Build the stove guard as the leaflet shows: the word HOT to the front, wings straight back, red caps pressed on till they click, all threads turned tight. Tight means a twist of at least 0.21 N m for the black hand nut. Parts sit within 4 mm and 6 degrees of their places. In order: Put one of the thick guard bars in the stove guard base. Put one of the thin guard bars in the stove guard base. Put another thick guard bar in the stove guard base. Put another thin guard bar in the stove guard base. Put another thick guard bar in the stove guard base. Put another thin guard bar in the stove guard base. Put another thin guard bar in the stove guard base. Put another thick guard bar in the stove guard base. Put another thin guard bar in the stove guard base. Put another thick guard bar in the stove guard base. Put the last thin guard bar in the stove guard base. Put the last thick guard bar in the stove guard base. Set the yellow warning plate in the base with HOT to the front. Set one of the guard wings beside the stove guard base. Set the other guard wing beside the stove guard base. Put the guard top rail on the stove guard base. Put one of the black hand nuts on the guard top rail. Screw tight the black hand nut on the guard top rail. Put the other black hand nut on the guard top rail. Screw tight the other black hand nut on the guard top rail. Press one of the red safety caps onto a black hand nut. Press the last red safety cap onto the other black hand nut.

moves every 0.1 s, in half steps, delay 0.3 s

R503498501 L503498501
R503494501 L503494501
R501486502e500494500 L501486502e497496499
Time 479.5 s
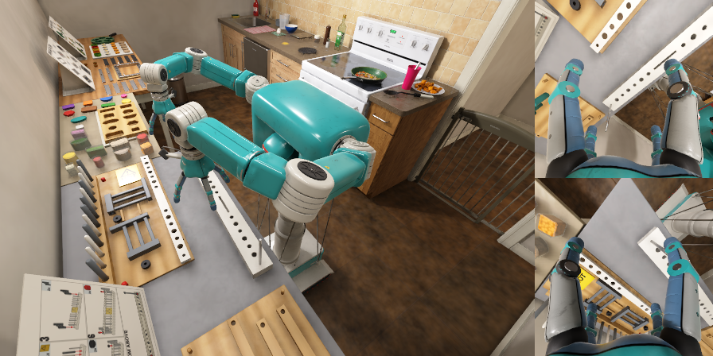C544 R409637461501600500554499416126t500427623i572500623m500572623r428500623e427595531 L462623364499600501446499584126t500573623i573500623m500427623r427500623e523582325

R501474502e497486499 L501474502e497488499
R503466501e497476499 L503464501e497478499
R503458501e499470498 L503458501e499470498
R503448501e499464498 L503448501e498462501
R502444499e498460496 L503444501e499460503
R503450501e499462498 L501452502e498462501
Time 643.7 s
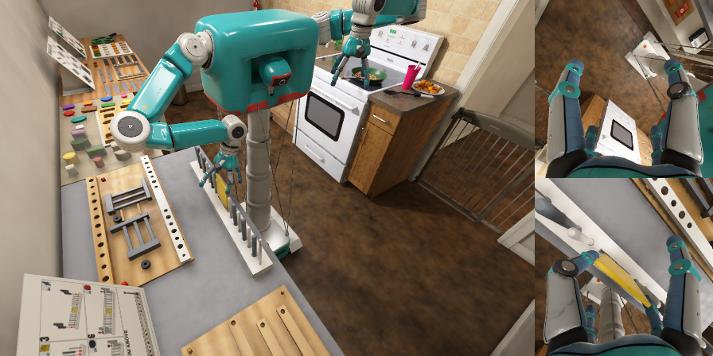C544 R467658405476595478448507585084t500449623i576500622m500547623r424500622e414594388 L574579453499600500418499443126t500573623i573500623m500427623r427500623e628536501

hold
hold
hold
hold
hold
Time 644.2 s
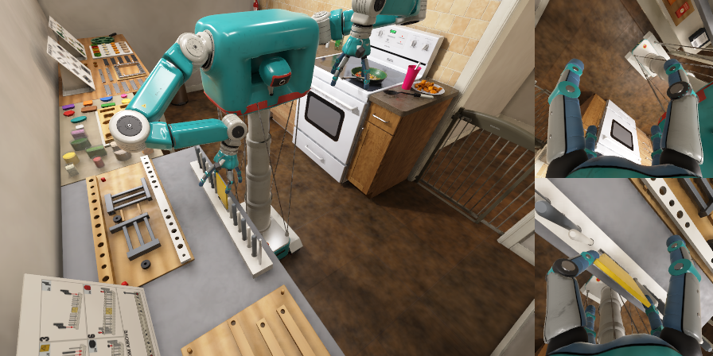C544 R467657405476595479448506585084t500449623i576500622m500547623r424500622e415594387 L574579453499600500418499443126t500573623i573500623m500427623r427500623e628536501

hold
R498504501
R498508501
R501508502
R501508502
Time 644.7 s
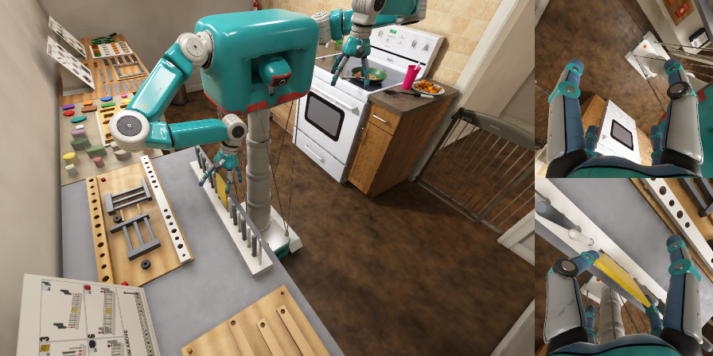C544 R467657405476595479448506585084t500449623i576500622m500547623r424500622e414594387 L574579453499600500418499443126t500573623i573500623m500427623r427500623e628536501

R499510503
R498496501
R498490501
hold
hold
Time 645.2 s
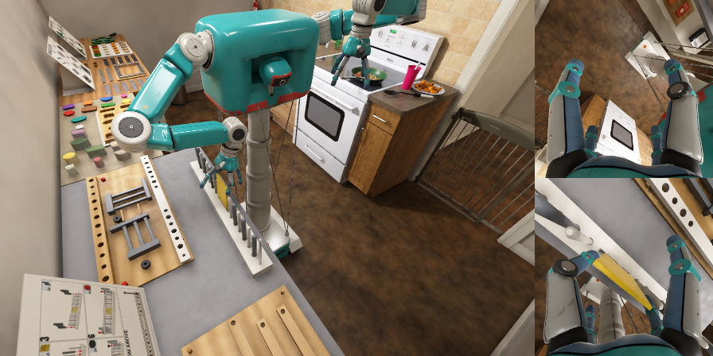C544 R467659405475595479448505585084t500449623i576500622m500547623r424500622e415595388 L574579453499600500418499443126t500573623i573500623m500427623r427500623e628536501

hold
hold
R498492501
R498488501
hold
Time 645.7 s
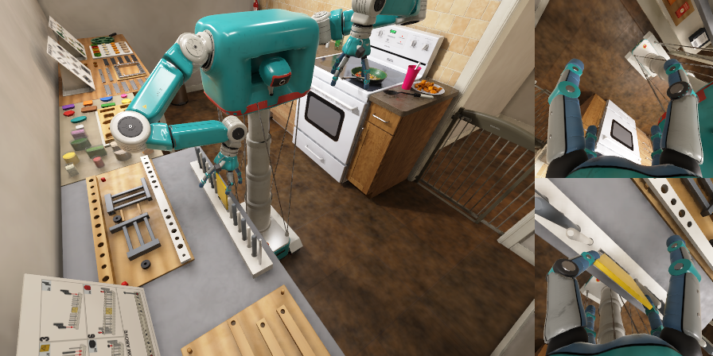C544 R467658405476595479448506585083t500450624i576500622m500546623r424500622e414595388 L574579453499600500418499443126t500573623i573500623m500427623r427500623e628536501

hold
hold
hold
hold
hold
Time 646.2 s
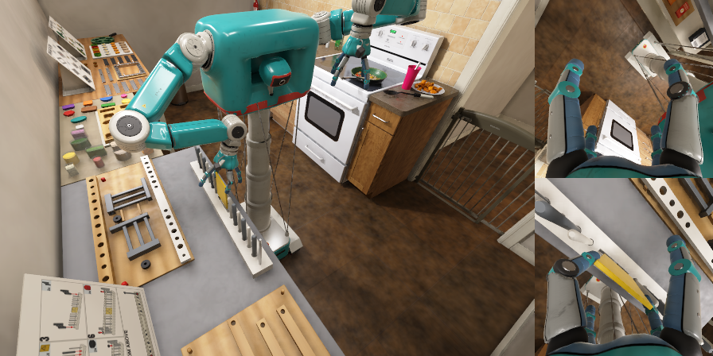C544 R467657405476595479448506585082t500450624i576500622m500546623r424500622e414594387 L574579453499600500418499443126t500573623i573500623m500427623r427500623e628536501

hold
R501496497
R502498495
R503498492497498499500
R504498494
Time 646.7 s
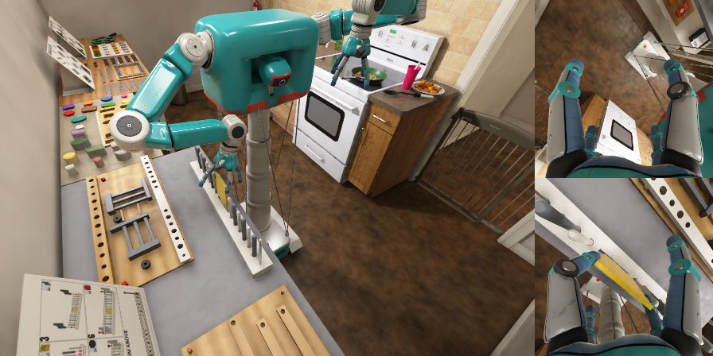C544 R467657404476595479448506585082t500451624i576500622m500546623r424500622e414594387 L574579453499600500418499443126t500573623i573500623m500427623r427500623e628536501

R503498497497500499500
hold
hold
hold
hold
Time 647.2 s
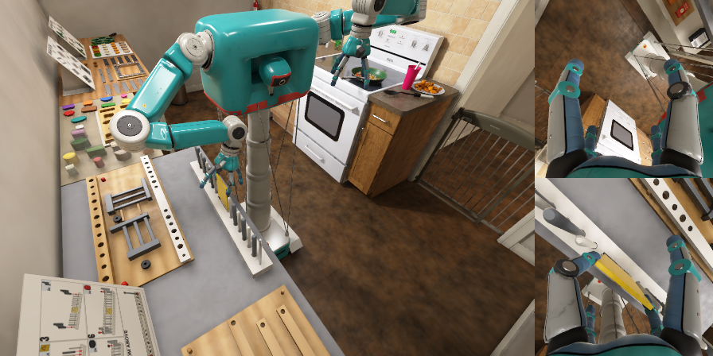C544 R468657403476594477448508585081t500451624i576500622m500545623r424500622e415594387 L574579453499600500418499443126t500573623i573500623m500427623r427500623e628536501

hold
R498498501
R498502501
R498506501
R499506503
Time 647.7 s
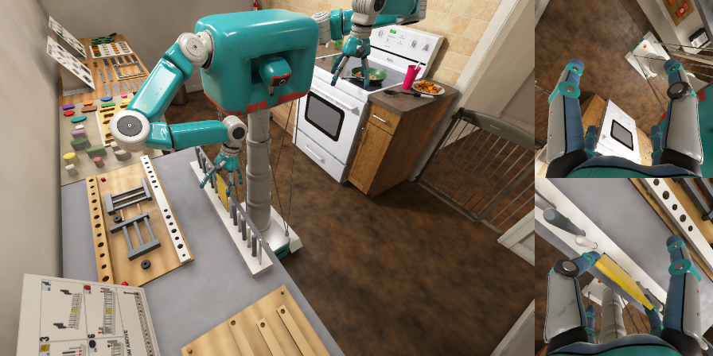C544 R468657403476594477448508585081t500451624i576500622m500545623r424500622e415594387 L574579453499600500418499443126t500573623i573500623m500427623r427500623e628536501

R501504502
R500504500
R500504500
R498504501
R498498501
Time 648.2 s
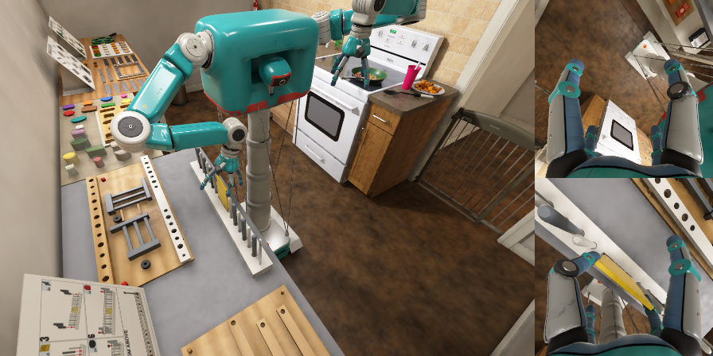C544 R468659403476594477448508585081t500451624i576500622m500545623r424500622e415595388 L574579453499600500418499443126t500573623i573500623m500427623r427500623e628536501

hold
hold
hold
hold
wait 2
R501498497
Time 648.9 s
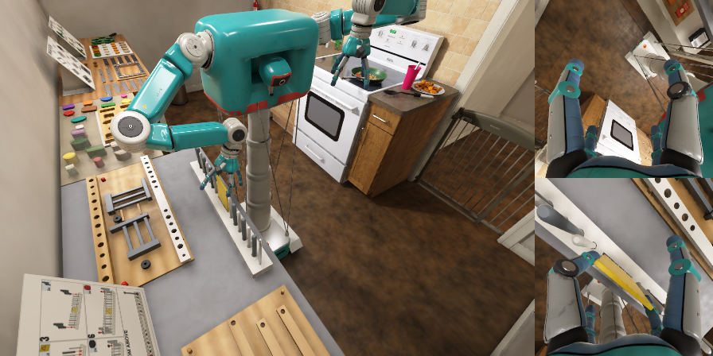C544 R468659403476594477448507585083t500450624i576500622m500547623r424500622e415595388 L574579453499600500418499443126t500573623i573500623m500427623r427500623e628536501

R502498495
R501500497497500497500
R498500505494500496500
R498502505494500496500t500518497m500471496r501500500
R499506503
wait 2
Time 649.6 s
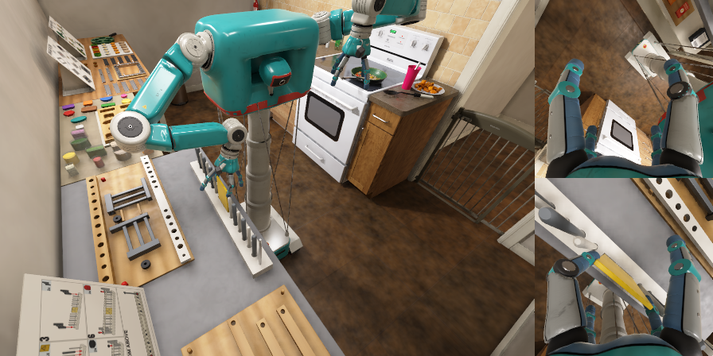C544 R468659402477594476448509585084t500450624i576500622m500548623r424500622e414595388 L574579453499600500418499443126t500573623i573500623m500427623r427500623e628536501

hold
hold
R497506499
R495514498
R495518498
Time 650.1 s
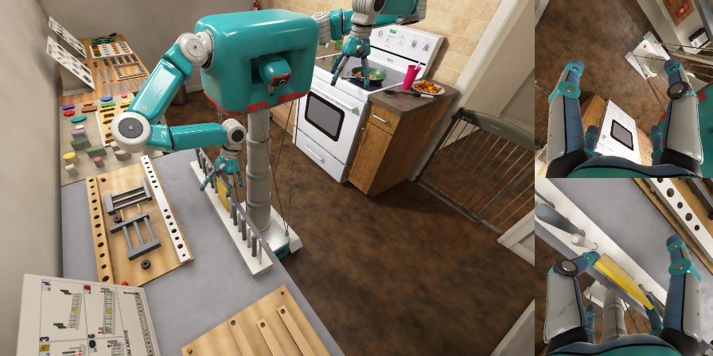C544 R468660402478594475448511585084t500451623i576500622m500549624r425500622e414596388 L574579453499600500418499443126t500573623i573500623m500427623r427500623e628536501

R497518499
R500510500
hold
hold
R498500501
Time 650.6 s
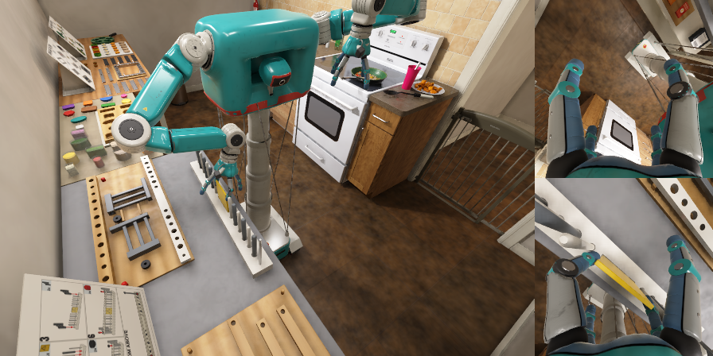C544 R467665402478594475448511585084t500450623i576500622m500548624r425500622e413597389 L574579453499600500418499443126t500573623i573500623m500427623r427500623e628536501

R498498501
hold
R500498500
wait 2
R498498501
hold
R498498501500500500500
hold
Rt500514499m500478497
R500500500t500505500m500492500
Rt500499500m500501500
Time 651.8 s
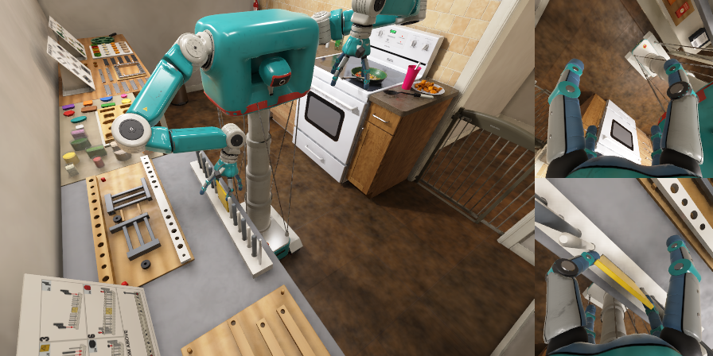C544 R467665402478594475448510585084t500450623i576500622m500548624r425500622e413597389 L574579453499600500418499443126t500573623i573500623m500427623r427500623e628536501

Rt500498500m500502500
Rm500502500
hold
Rt500499500i501500499m500501500r499500499
Rm500501500
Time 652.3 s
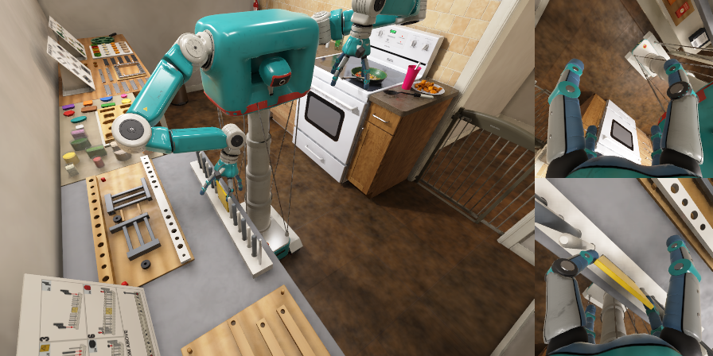C544 R467665402478594475448510585089t500448623i576500622m500550624r425500622e413597389 L574579453499600500418499443126t500573623i573500623m500427623r427500623e628536501

R499494503
R499480503i501500500r499500500
R500460500
R500440500
R499428503
R499436503i509500495m500504500r491500495
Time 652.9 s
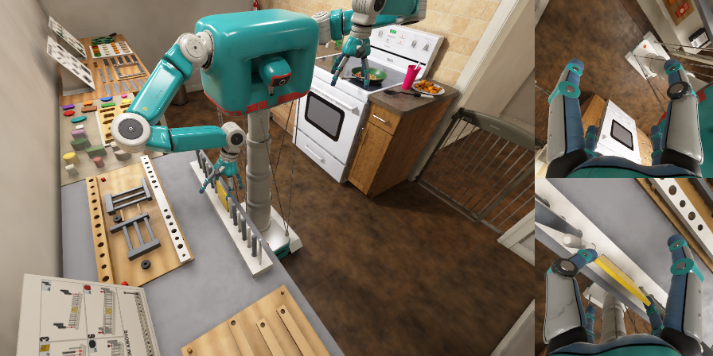C544 R467662402478594475448510585092t500446623i577500621m500551624r423500621e413596389 L574579453499600500418499443126t500573623i573500623m500427623r427500623e628536501

R500452500i512500493m500505500r488500493
R500474500t500499500i511500493r489500493
Rt500498500i511500492m500502499r491500494
Ri509500493r493500495
R498498501
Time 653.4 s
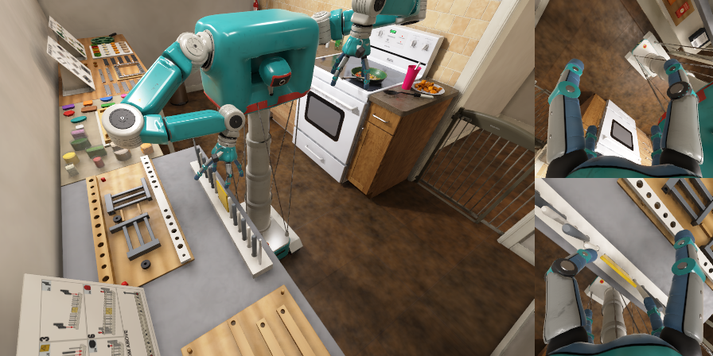C544 R467647402478594475448511585095t500446623i585500617m500555624r415500616e413589386 L574579453499600500418499443126t500573623i573500623m500427623r427500623e628536501

Rr496500497
Rr496500497
Ri501500499
hold
hold
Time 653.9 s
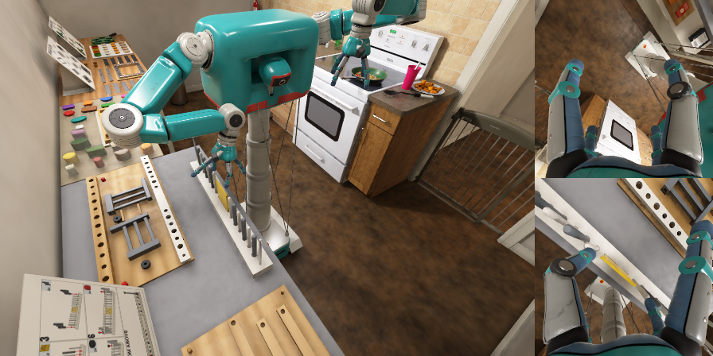C544 R467647402478594475448510585098t500444623i595500609m500556623r406500610e413589386 L574579453499600500418499443126t500573623i573500623m500427623r427500623e628536501

hold
Rt500498500i498500502m500502500r503500502
Rt500493501i491500507m500507501r509500507
Rt500490501i483500512m500513501r517500511
Rt500488500i480500512m500514500r519500512
Ri484500509r516500509
Rt500493499i491500504
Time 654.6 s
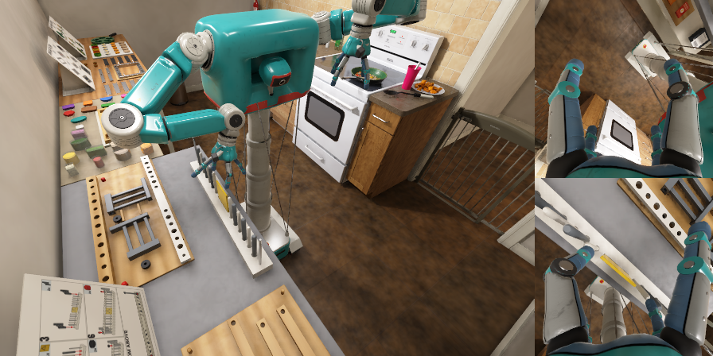C544 R467647402478594475448510585107t500440624i591500613m500561624r409500613e413589386 L574579453499600500418499443126t500573623i573500623m500427623r427500623e628536501

hold
hold
R495490489503512497500t500503500i497500500m500498500r503500500
R491482473504524494500t500512500i489500500m500489500r511500500
R485478459507538491500t500512500i488500500m500488500r511500500
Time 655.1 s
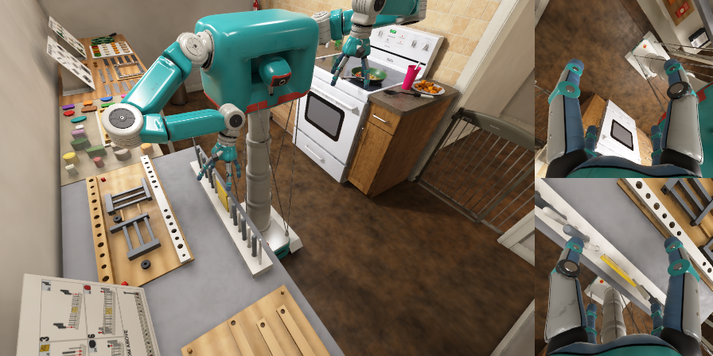C544 R467647402478594475448510585126t500427623i573500623m500572623r427500623e413589386 L574579453499600500418499443126t500573623i573500623m500427623r427500623e628536501

R478474446508548488500t500510500i489500500m500489500r510500500
R468476444505554487500t500507500i489500500m500490500r510500500
R461482449503556486500t500505500i488500500m500489500r510500500
R454492456500556489500t500505500i488500500m500490500r510500500e452446524
R447502461499558492500t500506500i496500500m500497500r509500500e457452527
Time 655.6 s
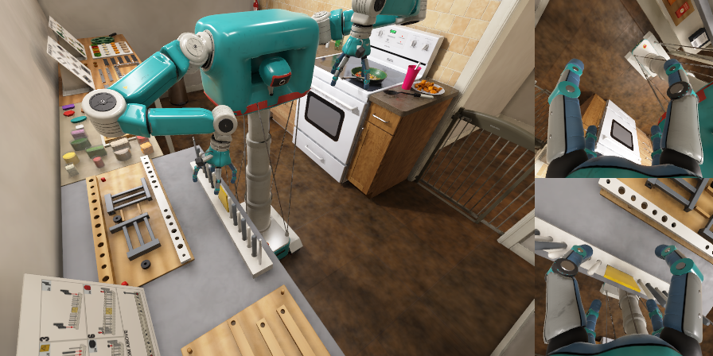C544 R464643393479597486473508596107t500440623i560500623m500560624r439500624e405580387 L574579453499600500418499443126t500573623i573500623m500427623r427500623e628536501

R444512465499558492500t500507500i496500500m500496500r504500500
R439520469499556492500t500507500m500496500r504500500
R435526475498556494500t500500499i492500499m500492499r506500499
R432530478498558494500t500499500i499500500m500498500r502500500
R431532481498556494500i499500500m500499500r501500500
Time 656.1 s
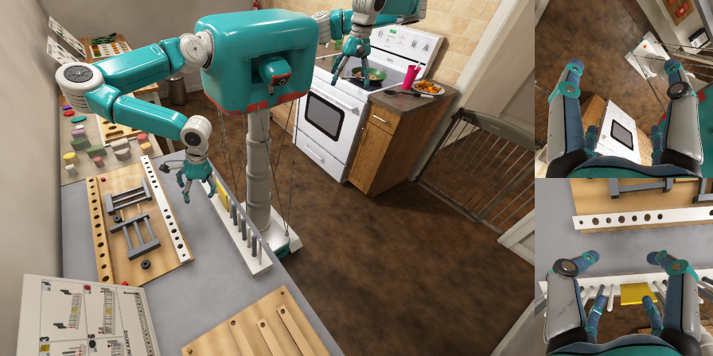C544 R450643380484599498533507594085t500450624i548500623m500549624r452500624e392567395 L574579453499600500418499443126t500573623i573500623m500427623r427500623e628536501

R430534484498556494500t500507499i493500499m500492499r508500499
R429534486498556494500t500503500i501500500m500501500r499500500
R428536489498558494500t500502500i503500500
R427536491496556495500
R425536492496556495500
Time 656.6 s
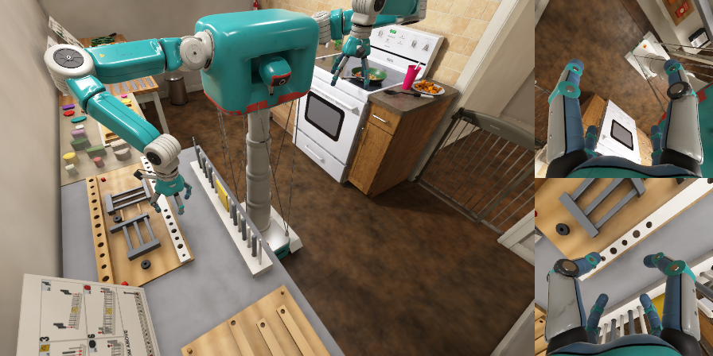C544 R432653375490599504578506562074t500454623i541500623m500542623r458500623e385560402 L574579453499600500418499443126t500573623i573500623m500427623r427500623e628536501

R424536495496556495500
R427536496494556496500
R429538497491554495500
R435538499492548497500
R459538500495532498500
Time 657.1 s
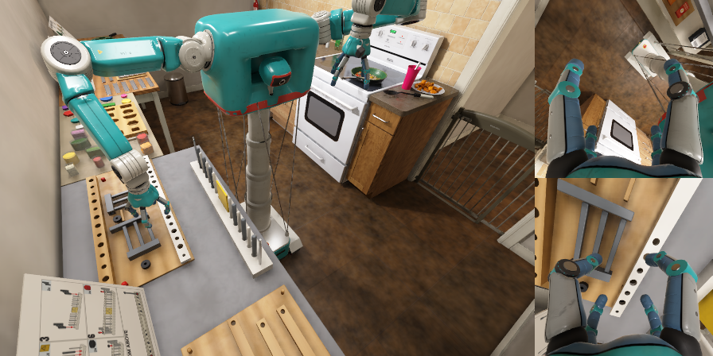C544 R414662372497600504598503518078t500454623i546500623m500546623r454500623e381556407 L574579453499600500418499443126t500573623i573500623m500427623r427500623e628536501

R483536501497514499500
R494522502
hold
R501498502500500500500
hold
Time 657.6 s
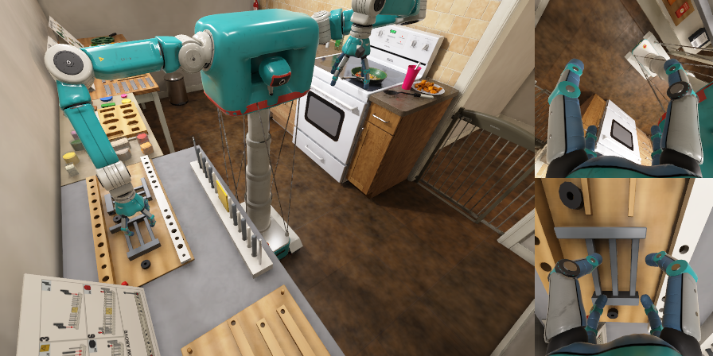C544 R400674371500600500598500481078t500454623i546500623m500546623r454500623e379561408 L574579453499600500418499443126t500573623i573500623m500427623r427500623e628536501

R500498500
hold
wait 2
R500510500
R500524500
R500532500
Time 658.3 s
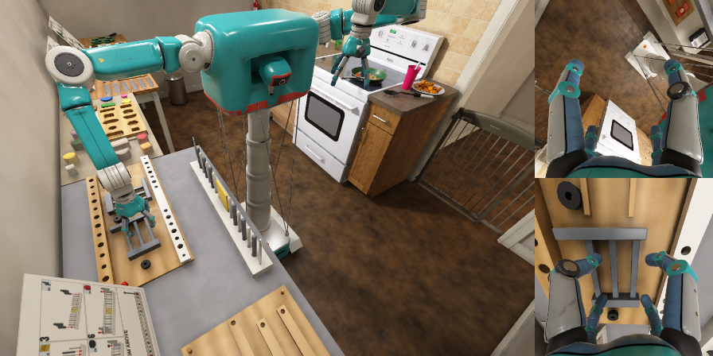C544 R400674371500600500598500481078t500454623i546500623m500546623r454500623e379562408 L574579453499600500418499443126t500573623i573500623m500427623r427500623e628536501

R499534498
R500532500499498498500
R500526500
R498514501
R500502500498500501500
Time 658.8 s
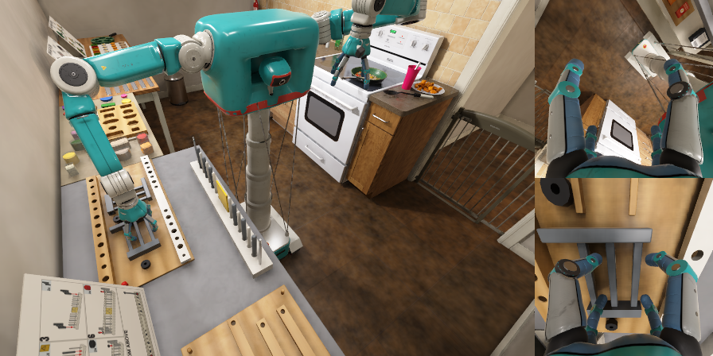C544 R400681371500600500598500481078t500454623i546500623m500546623r454500623e380569408 L574579453499600500418499443126t500573623i573500623m500427623r427500623e628536501

hold
hold
R498498501t500504500i496500500m500496500r504500500
Rt500505500i495500500m500495500r505500500
Rt500505500i495500500
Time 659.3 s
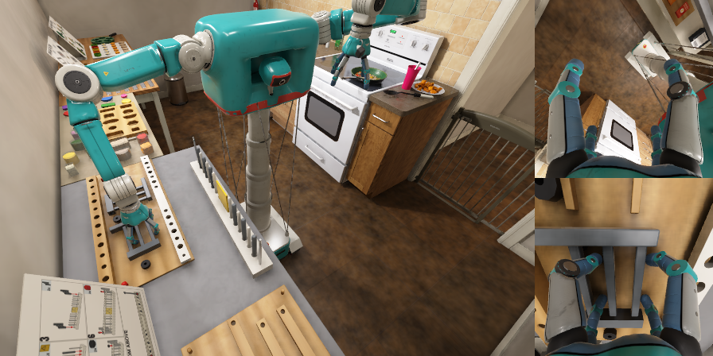C544 R400685371501600499598499482078t500454623i546500623m500546623r454500623e380572408 L574579453499600500418499443126t500573623i573500623m500427623r427500623e628536501

Rt500505500i495500500m500495500r505500500
Rt500505500i500500501m500500499r501500500
Rt500508498i488500498m500487497r513500497
Rt500517496i474500493m500474493r526500493
Rt500524492i464500486m500465487r534500487
Ri466500488m500466488r533500488
hold
Rt500522493
